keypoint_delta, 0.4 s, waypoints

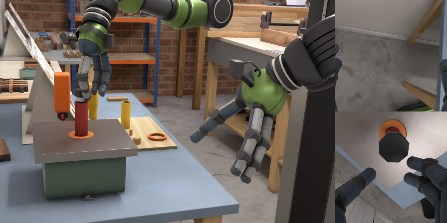R -158 237 942, -1 100 0, 28 0 96, 38, tips 0 -29 145, 12 29 147, -12 24 146. L 94 246 631, -56 79 -23, -38 -1 92, 126, tips 0 75 145, 12 -74 147, -12 -74 147. Base. Camera 466, 1 28 96, 100 -5 0

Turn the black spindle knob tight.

R466500538499500496502500505t500500500i500499500m500503501 L500500501500499499500499499 B500500501
